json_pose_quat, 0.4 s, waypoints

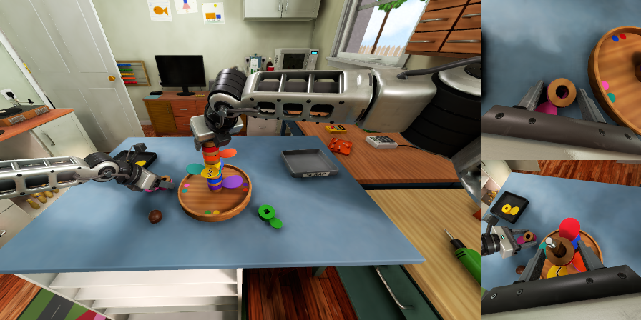R 511 154 199, 50 40 -77, 63 -78 0, 63. L 513 349 17, 58 -26 -77, -40 -92 0, 65. Base. Head 8 36. Camera 127 12 430, 80 11 -59, 14 -99 0
{"right": {"position": [0.511, 0.154, 0.199], "rotation": [0.113, -0.887, -0.314, -0.321], "gripper": 0.063}, "left": {"position": [0.513, 0.349, 0.017], "rotation": [0.072, 0.921, -0.192, 0.332], "gripper": 0.065}, "base": [0.000, 0.000, 0.000], "head": [0.140, 0.630]}

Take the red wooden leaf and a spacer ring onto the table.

{"right": {"position": [0.510, 0.154, 0.199], "gripper": 0.043}, "left": {"position": [0.513, 0.348, 0.018], "rotation": [0.071, 0.921, -0.190, 0.333]}}
